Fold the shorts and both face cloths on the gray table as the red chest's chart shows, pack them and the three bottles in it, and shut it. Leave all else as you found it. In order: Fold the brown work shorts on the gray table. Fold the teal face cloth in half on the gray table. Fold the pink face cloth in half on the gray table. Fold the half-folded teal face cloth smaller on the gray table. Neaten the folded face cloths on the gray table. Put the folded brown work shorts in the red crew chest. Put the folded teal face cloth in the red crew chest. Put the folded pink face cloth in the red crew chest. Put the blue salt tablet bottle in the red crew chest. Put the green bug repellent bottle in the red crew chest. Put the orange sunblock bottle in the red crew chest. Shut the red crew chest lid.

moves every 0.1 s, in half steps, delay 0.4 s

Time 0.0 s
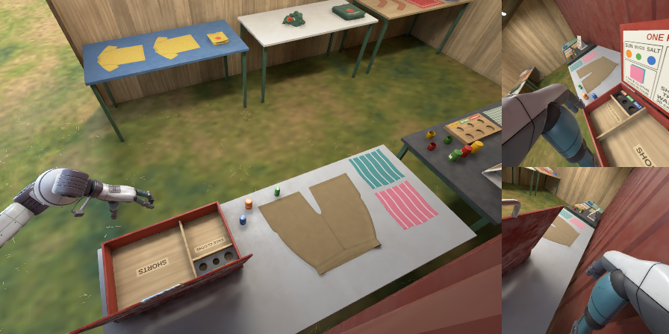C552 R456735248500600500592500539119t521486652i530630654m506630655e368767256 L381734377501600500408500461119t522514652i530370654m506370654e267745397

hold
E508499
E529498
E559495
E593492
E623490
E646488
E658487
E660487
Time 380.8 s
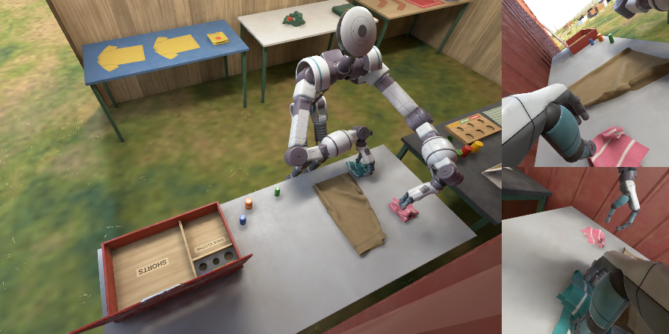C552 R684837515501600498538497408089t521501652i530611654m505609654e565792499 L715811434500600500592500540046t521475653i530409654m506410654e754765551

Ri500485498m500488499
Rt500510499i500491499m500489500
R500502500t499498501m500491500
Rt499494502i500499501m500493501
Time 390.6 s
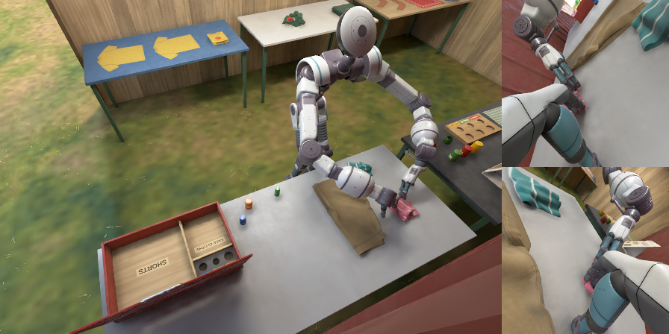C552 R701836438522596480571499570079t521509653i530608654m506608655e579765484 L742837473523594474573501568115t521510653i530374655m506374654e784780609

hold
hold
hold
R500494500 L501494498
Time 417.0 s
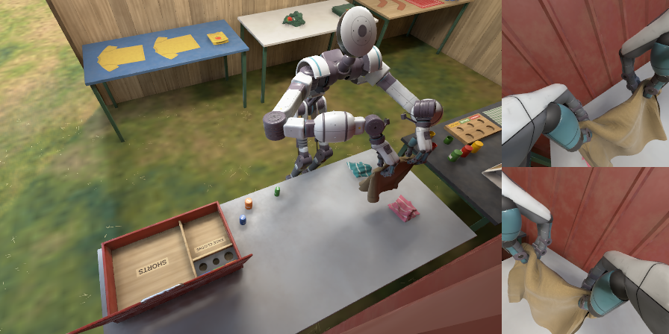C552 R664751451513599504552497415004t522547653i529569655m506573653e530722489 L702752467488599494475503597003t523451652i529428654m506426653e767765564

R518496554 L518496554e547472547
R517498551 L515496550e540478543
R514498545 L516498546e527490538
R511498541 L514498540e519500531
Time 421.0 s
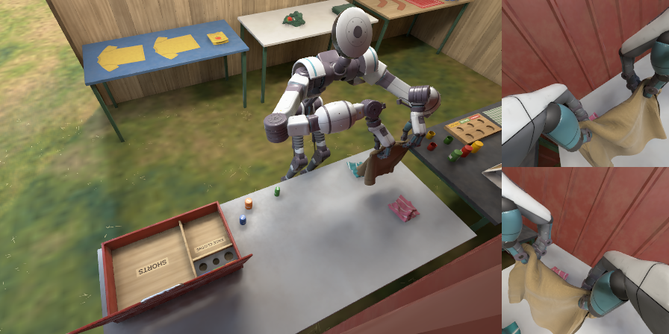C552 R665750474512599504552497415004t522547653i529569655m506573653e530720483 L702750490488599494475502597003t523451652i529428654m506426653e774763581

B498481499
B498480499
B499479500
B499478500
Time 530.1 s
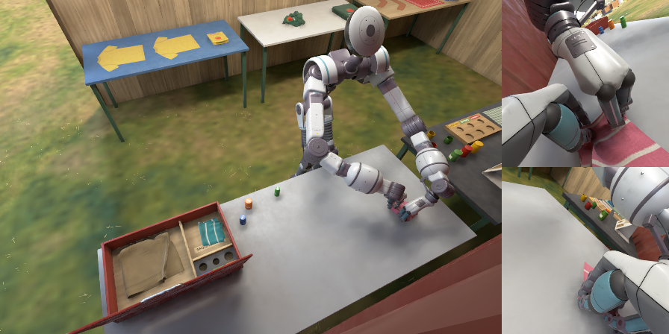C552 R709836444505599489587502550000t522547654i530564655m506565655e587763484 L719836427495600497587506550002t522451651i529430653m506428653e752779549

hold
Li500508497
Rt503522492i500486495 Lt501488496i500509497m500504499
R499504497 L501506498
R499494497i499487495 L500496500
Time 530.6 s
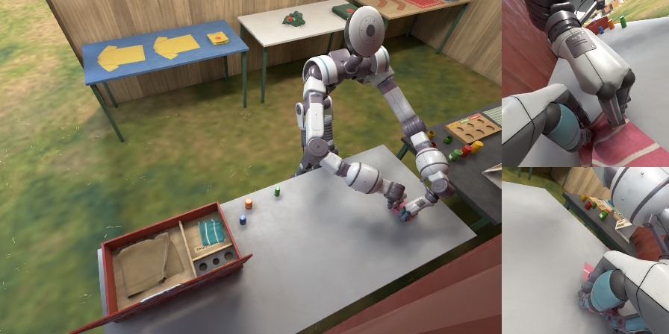C552 R709836444504599489587502550000t521548655i530563655m505564656e587762484 L719836427495600497587506550001t522451652i530431654m506429654e752779549

R501482498 L500482500m501505498
R500468500 L502470501t501487496
R501460503 L502460501
R498458504 L501458503
R499458506 L500454504i500510496
R499454506e488474493 L501454507
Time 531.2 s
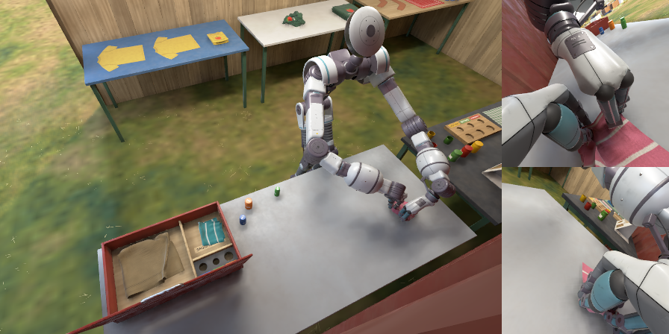C552 R709833444504599489587502550000t520549654i530562655m505564655e587762484 L719834427495600497587506550000t522451652i530431654m506430654e753779550

R500450509e488470493 L500450509
R498446512e487472495 L498448512
R497446519e487474495 L498446517
R496446523 L496448523
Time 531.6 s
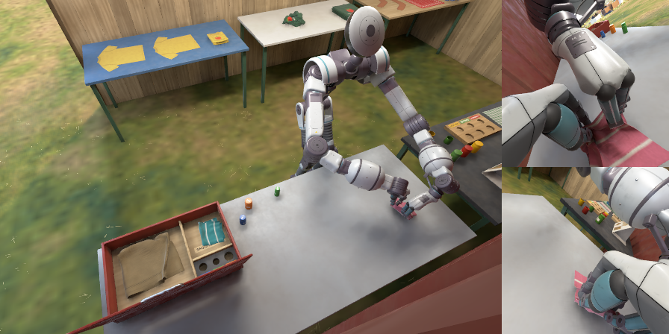C552 R709823445504599489587502550000t520549654i530562655m505564656e585757482 L719823428495600497587506550000t522451652i530430654m506430654e756776550

R494448527 L494448527
R494448531500502500500 L494446531502502501500
R493450537 L493450537e531488519
R492454544502504501500 L489454542502504501500
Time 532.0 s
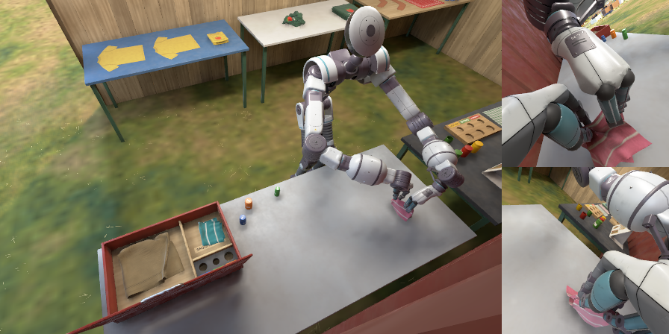C552 R708813448504599488587502550000t520549654i530562655m505564656e583752481 L719814431495600497587506550000t522451652i530430654m506430654e760774552

R491456545 L489456544
R490462552e472476501 L486462550501504503500
R489466553501504498500 L487468552502504501500
R488468555 L486470554502504501500
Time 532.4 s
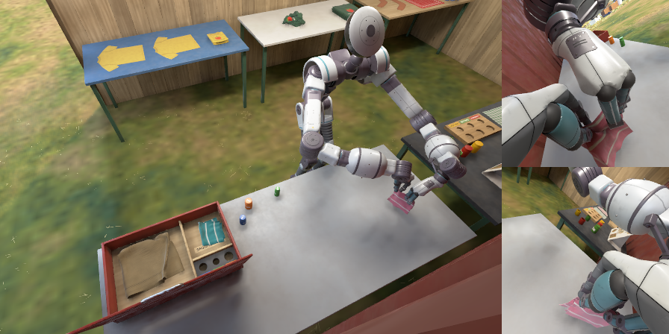C552 R707803455504599488587502549000t520549654i530562655m505564656e578748481 L717803438495600497587505549000t522451652i530430654m506430654e765773555

R487472557502504501500 L486470554500504500500
R487476557502504501500 L485476556502504501500
R489480558e477484504 L485480556502504501500
R488484555500504500500 L484484555502504501500
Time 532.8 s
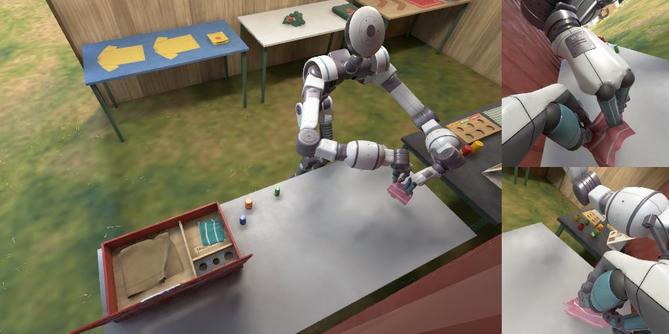C552 R704794467504599488589502546000t520549654i530562655m505564655e571743481 L714795449495600497588506547000t522451652i530430654m506430654e773773562

R486484554 L484486553502504501500
R487486552502504501500 L485488551502504501500
R486488550 L486490550502504501500e521502528
R489490549500504500500 L486490547502504501500
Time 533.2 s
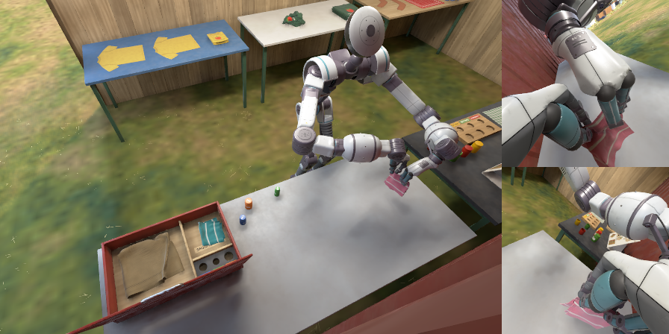C552 R702790477504599488590502544000t520549654i530562655m505564655e567741482 L712791459495600497589506545000t522451652i530430654m506430654e776774567

R490492547 L487492545502504501500
R490492543502504501500e487490502 L487494541
R490494538e487490502 L489496537500504500500
R491496534 L491494534
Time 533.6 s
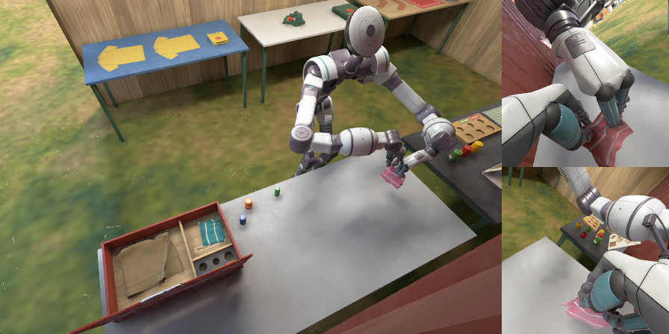C552 R699787489503599488591502541000t520549654i530562655m505564655e562739483 L708788471495600497591505542000t522451652i530430654m506430654e782775574

R493498530501502498500 L491496529502504501500
R495498518 L495500518
hold
R501500498
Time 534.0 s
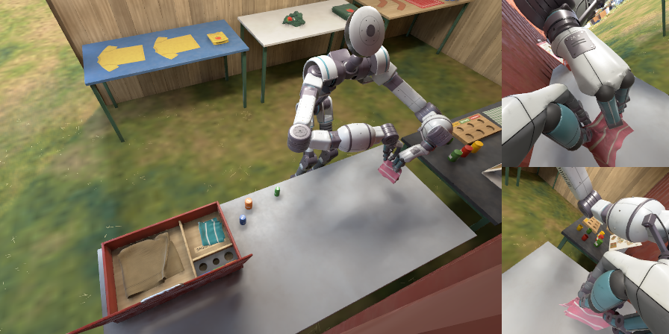C552 R697786497503599488592502540000t520549654i530562655m505564655e560737483 L706786479495600497591506540000t522451652i530430654m506430654e784775578

L501500498
hold
hold
hold
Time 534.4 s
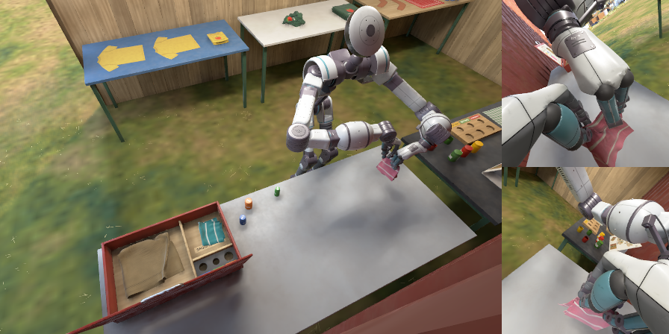C552 R696786499503599489592501539000t520549654i530562655m505564655e559737484 L705786481495600498592506539000t522451652i530430654m506430654e784776579

hold
hold
hold
hold
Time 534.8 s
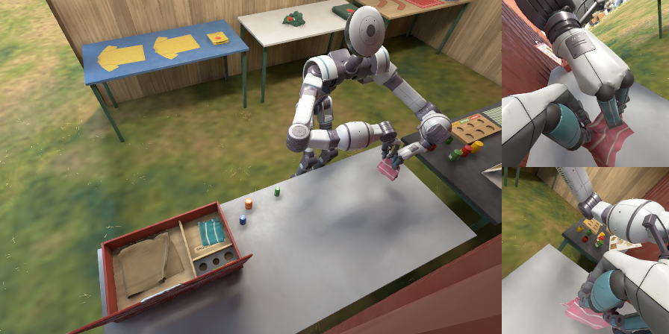C552 R697786499503599489592501539000t520549654i530562655m505564655e559737484 L705786481495600498592506539000t522451652i530430654m506430654e784776579

hold
hold
hold
hold
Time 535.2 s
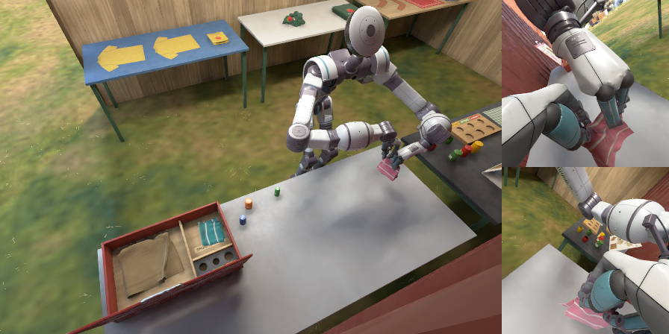C552 R697786499503599489592501539000t520549654i530562655m505564655e559737484 L705786481495600498592506539000t522451652i530430654m506430654e784776579

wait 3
B500499500
B500497500
B500496500
B499494500
B499492500
B499490500
B499489500
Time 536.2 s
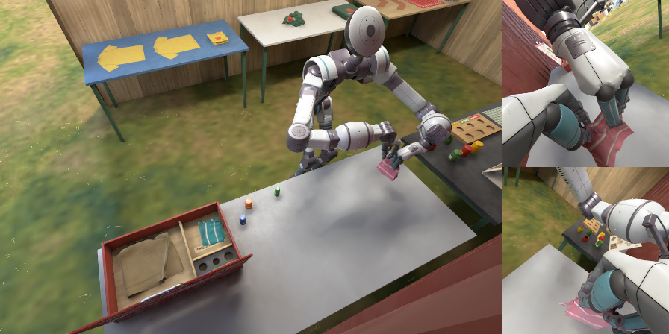C552 R696786499503599489592501539000t520549654i530562655m505564655e559737483 L704786481495600498592506539000t522451652i530430654m506430654e783776579

B499488500
B499486500
B499484500
B499482501
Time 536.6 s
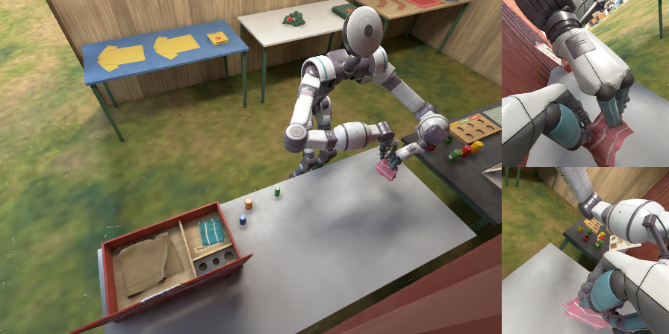C552 R692786498503599489592501539000t520549654i530562655m505564655e555737482 L700786480495600498592506539000t522451652i530430654m506430654e780776578

B498481501
B498480500
B498479500
B498477500
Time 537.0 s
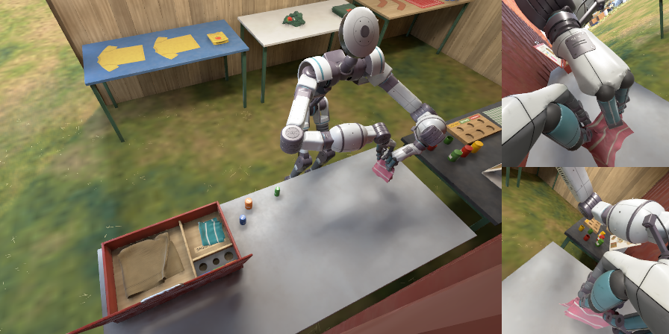C552 R687786496503599489592501539000t520549654i530562655m505564655e549737480 L695786478495600498592506539000t522451652i530430654m506430654e774776576

B498475501
B498474500
B498473500
B498471500
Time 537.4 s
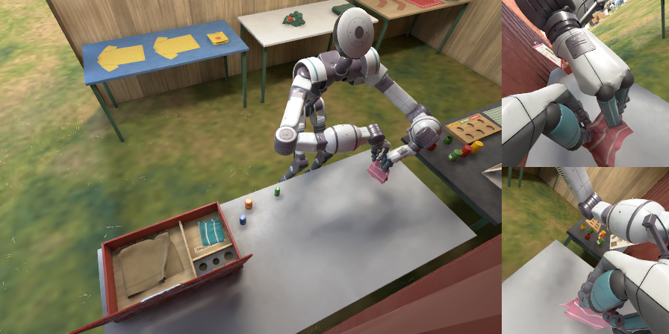C552 R678786493503599489592501539000t520549654i530562655m505564655e541737478 L687786475495600498592506539000t522451652i530430654m506430654e766776573

B498470501
B497469501
B497468500
B497466500
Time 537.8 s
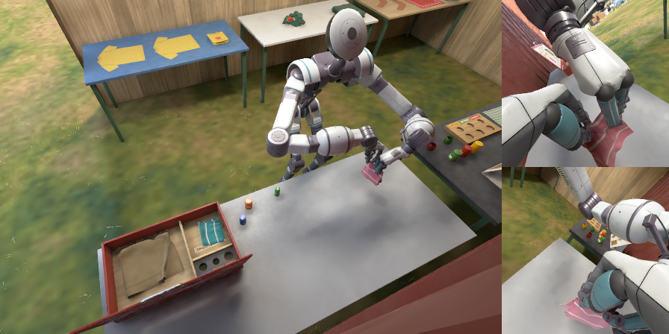C552 R668786490503599489592501539000t520549654i530562655m505564655e531737474 L676786472495600498592506539000t522451652i530430654m506430654e755776570

B497465500
B497465501
B497464501
B497463501
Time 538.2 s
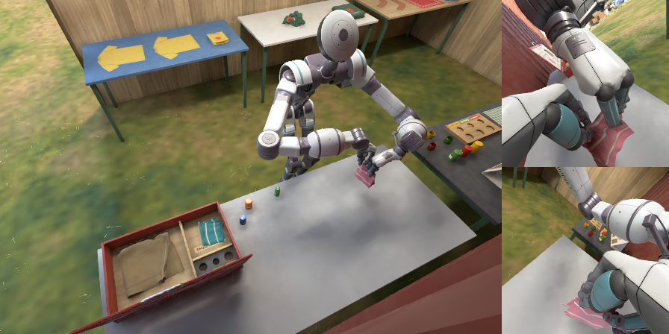C552 R656786486503599489592501539000t520549654i530562655m505564655e518737470 L664786468495600498592506539000t522451652i530430654m506430654e743776566

B497462500
B497461500
B497460500
B497459501
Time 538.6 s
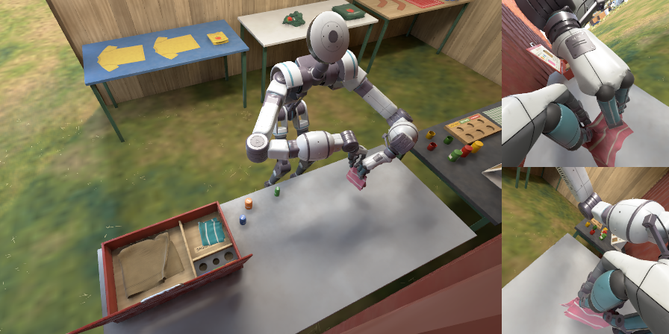C552 R642786481503599489592501540000t520549654i530562655m505564655e505737465 L650786463495600498592506540000t522451652i530430654m506430654e729776561

B496459501
B496458500
B496458500
B497457500
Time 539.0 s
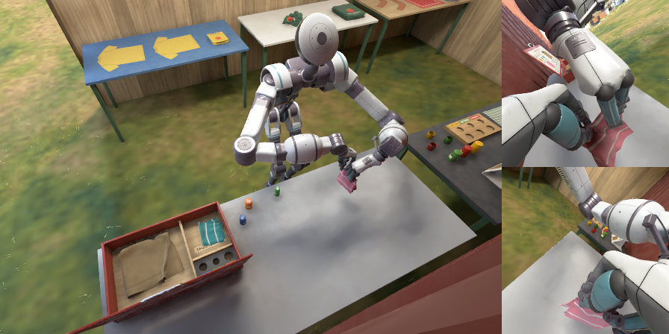C552 R628786476503599489592501540000t520549654i530562655m505564655e493737461 L637786458495600498592506540000t522451652i530430654m506430654e717776558

B497457501
B497457501
B496457501
B496456500
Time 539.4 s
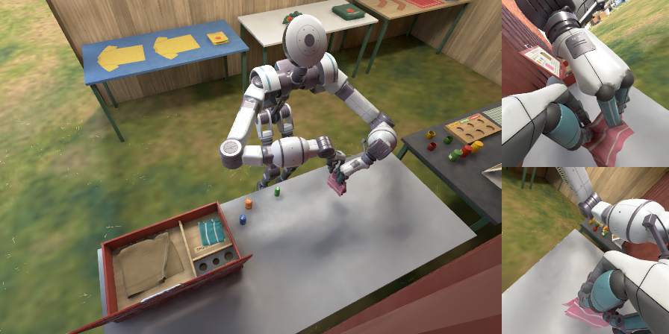C552 R610786470503599489592501540000t520549654i530562655m505564655e473737454 L619786453495600498592506540000t522451652i530430654m506430654e697776551

B496456500
B497456500
B497456501
B496456501
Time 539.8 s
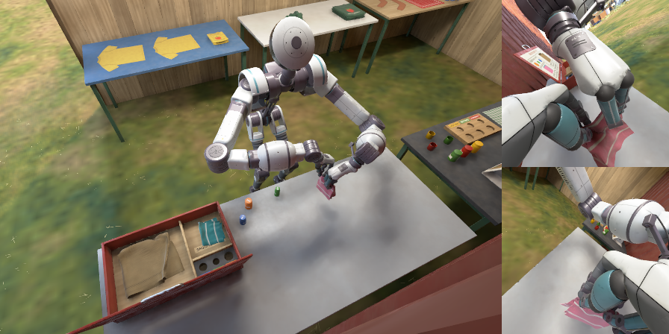C552 R594786465503599489592501540000t520549654i530562655m505564655e456737448 L602786447495600498591506540000t522451652i530430654m506430654e680776546

B496456501
B496456500
B497456500
B497457501
